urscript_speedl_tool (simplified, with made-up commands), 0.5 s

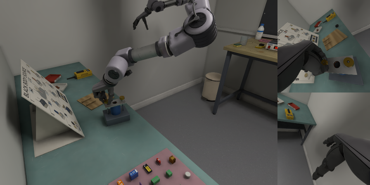R 12 270 1564, 0 100 0, -97 0 26, 96, tips 15 -12 123, 26 105 124, 5 106 125, -16 106 122, -40 102 103. L -163 444 680, 0 100 0, 78 0 -62, 15, tips 15 -31 124, 22 -61 125, 5 -62 124, -11 -40 63, -27 -38 57. Base. Camera 564, -1 51 86, 100 2 0

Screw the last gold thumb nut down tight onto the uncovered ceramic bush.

right: speedl(in_tool([0.000, 0.000, 0.000, 0.00, 0.00, 0.00]), a=5)
right: rq_move(0)
right: set_thumb([0.000, 0.000, 0.000])
right: set_index([0.000, 0.000, 0.000])
right: set_middle([0.000, 0.000, 0.000])
right: set_ring([0.000, 0.000, 0.000])
right: set_little([0.000, 0.000, 0.000])
left: speedl(in_tool([-0.001, 0.004, -0.001, -0.01, 0.00, 0.91]), a=5)
left: rq_move(255)
left: set_thumb([-0.004, 0.002, 0.003])
left: set_index([0.000, 0.002, 0.000])
left: set_middle([0.000, 0.003, -0.002])
left: set_ring([0.000, 0.000, -0.008])
left: set_little([0.000, -0.002, -0.006])
set_base([0.000, 0.000, 0.000])
